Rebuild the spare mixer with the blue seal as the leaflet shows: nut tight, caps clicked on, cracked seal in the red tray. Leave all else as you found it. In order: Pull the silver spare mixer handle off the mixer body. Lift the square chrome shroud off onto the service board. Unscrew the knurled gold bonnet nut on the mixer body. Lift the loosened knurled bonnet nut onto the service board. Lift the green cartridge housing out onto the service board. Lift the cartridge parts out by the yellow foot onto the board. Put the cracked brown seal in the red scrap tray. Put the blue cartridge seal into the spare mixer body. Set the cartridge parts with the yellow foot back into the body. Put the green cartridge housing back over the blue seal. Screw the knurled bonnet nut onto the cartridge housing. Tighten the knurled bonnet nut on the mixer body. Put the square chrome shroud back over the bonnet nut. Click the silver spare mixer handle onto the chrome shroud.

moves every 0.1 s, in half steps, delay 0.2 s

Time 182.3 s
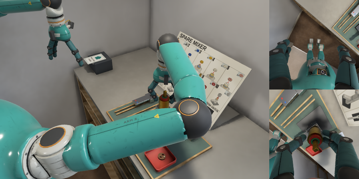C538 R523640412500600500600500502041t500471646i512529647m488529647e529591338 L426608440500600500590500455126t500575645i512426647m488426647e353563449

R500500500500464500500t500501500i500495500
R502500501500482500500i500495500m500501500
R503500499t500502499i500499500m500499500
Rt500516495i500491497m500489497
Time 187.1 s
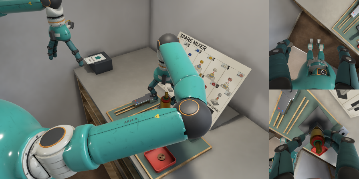C538 R524639412500600500596500471051t500467645i512533646m488536647e529591338 L426608440500600500590500455126t500575645i512426647m488426647e353563449

R501424498500496500500t500495500i500505500m500501499e492476510
R511444494500478500500t500494500m500506499e494480504
R525472486500454500500m500507500e499494491
R538502478500426500500e503504475
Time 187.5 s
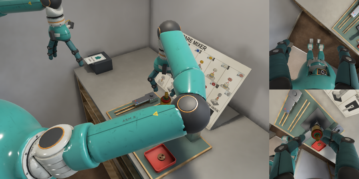C538 R524627412500600500596500472049t500466645i512533646m488531647e527587340 L426608440500600500590500455126t500575645i512426647m488426647e353563449

R544522474500406500500
R542532475500396500500
R536534478500394500500
R533534481500394500500
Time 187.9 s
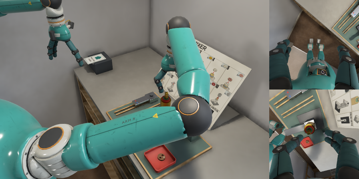C538 R531625408500600500597500522059t500461645i512537646m488538647e528587336 L426608440500600500590500455126t500575645i512426647m488426647e353563449

R533534481500392500500
R533534481500392500500
R533536481500394500500e500502478
R533542481502394501500
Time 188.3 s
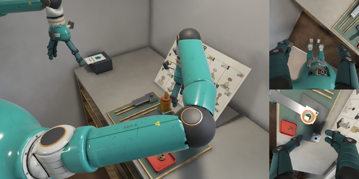C538 R539633403500600500551500586060t500461645i512537646m488538647e529590331 L426608440500600500590500455126t500575645i512426647m488426647e352563449

R536544479502398501500
R538554478501418498500
R538558478501440498500
R525544484500468500500
